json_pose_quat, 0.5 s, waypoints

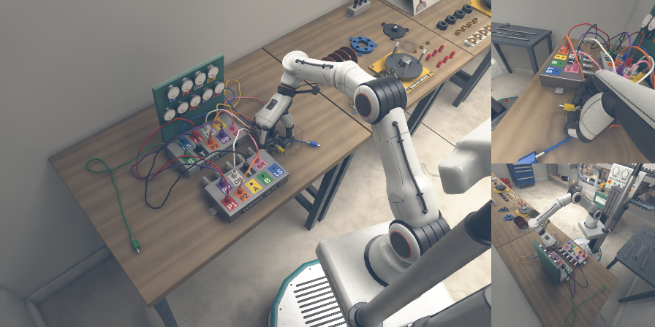R 543 175 0, -46 -11 -88, -24 97 1, 7, tips 25 45 154, 26 85 157, 9 62 106, -14 57 94, -30 55 84. Base. Camera -175 574 1059, 54 -21 -82, -30 -95 5
{"arm": {"position": [0.543, 0.175, 0.000], "rotation": [0.241, 0.117, -0.963, 0.027], "gripper": 0.007, "thumb": [0.025, 0.045, 0.154], "index": [0.026, 0.085, 0.157], "middle": [0.009, 0.062, 0.106], "ring": [-0.014, 0.057, 0.094], "little": [-0.030, 0.055, 0.084]}, "base": [0.000, 0.000, 0.000]}

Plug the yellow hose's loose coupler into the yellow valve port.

{"arm": {"position": [0.542, 0.175, -0.003], "rotation": [0.243, 0.118, -0.963, 0.027], "gripper": 0.002, "thumb": [0.025, 0.047, 0.153], "index": [0.027, 0.080, 0.155], "middle": [0.009, 0.062, 0.102], "ring": [-0.015, 0.058, 0.090], "little": [-0.030, 0.056, 0.082]}}
